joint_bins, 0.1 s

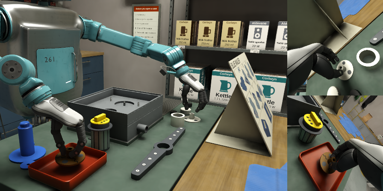R joints 85 72 -92 107 -113 41 -156, 523 -331 56, 0 0 -100, 94 35 0, 10, tips 14 34 124, 24 62 125, 6 58 124. L joints 80 28 -77 70 47 -61 47, 677 185 51, 0 0 -100, -100 0 0, 29, tips 15 -25 125, 24 -68 125, 7 -69 125. Torso joints 271. Base. Camera 932 -725 348, -45 85 -26, 88 47 3

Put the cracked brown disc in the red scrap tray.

125 127 127 126 124 124 130 0 128 128 128 128 128 128 128 128 128 128 128 128 128 128 128 128 78 128 128 128 128 128 128 128 128 128 128 128 128 128
